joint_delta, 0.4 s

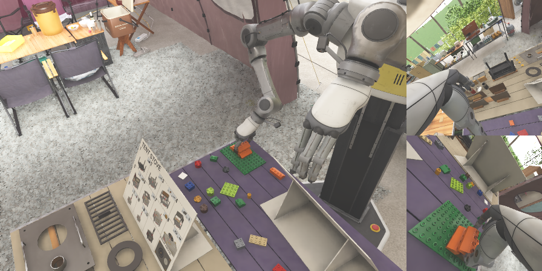R joints -19 65 -57 117 -29 -63 96, 265 -423 57, -6 -23 -97, 97 -25 0, 39, tips 12 13 134, 17 87 135, 7 48 67, -11 47 60. L joints 91 44 -59 109 67 -97 80, 659 45 624, 0 0 -100, -100 0 0, 104, tips 9 10 133, 25 -112 135, 7 -113 135, -11 -113 131. Torso joints 840. Base. Camera 1090 192 1057, -51 -54 -67, -68 73 -7

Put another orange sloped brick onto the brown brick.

R502486498490493485496485t502517498i501482498m500500500r500499500 B500500500
